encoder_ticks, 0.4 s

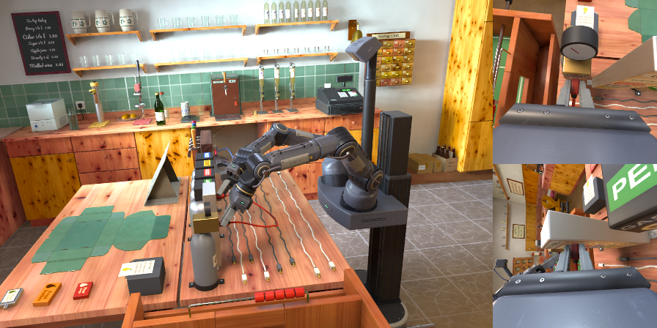R joints -20 76 45 46 -64 22 78, 676 294 256, 56 72 -41, 1 -50 -87, 15. L joints 31 40 18 51 -20 53 -20, 672 482 240, 56 0 -83, 0 -100 0, 15. Torso joints 497. Base. Camera 688 1578 823, -9 -94 -33, -99 11 -5
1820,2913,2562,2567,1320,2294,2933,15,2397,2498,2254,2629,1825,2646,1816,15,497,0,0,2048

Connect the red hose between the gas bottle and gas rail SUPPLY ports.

1820,2911,2562,2569,1321,2296,2933,30,2398,2494,2255,2633,1826,2646,1817,30,497,0,0,2048
